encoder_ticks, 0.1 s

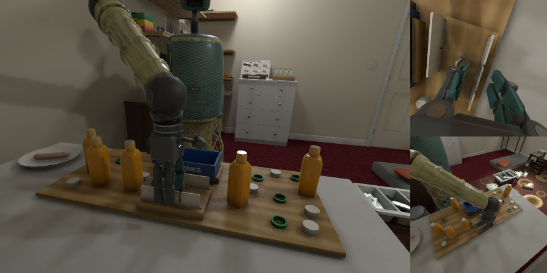R joints 113 11 37 71 -46 -58 -37, 913 -72 79, 0 0 -100, 95 -30 0, 48. Torso joints 559. Camera 1374 -22 373, -95 7 -32, 7 100 3
3336,2170,2467,2854,1526,1388,1630,48,559

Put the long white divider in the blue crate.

3335,2169,2466,2856,1525,1391,1631,48,559
